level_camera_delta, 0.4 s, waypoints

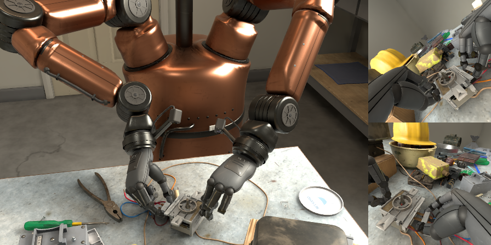R -36 496 525, 59 75 -30, -49 4 -87, 10, tips 12 23 104, 13 55 105, 6 37 56, -8 35 50. L 40 479 493, -34 92 -20, 46 35 82, 0, tips 13 -34 104, 19 -41 105, 6 -41 105, -8 -35 50. Camera 519, 0 51 86, 100 0 0

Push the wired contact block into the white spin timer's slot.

R504500498495500503490t502509498i501492498m500501497r500501498 L499501500t500496499i500502500m500502499r500500500
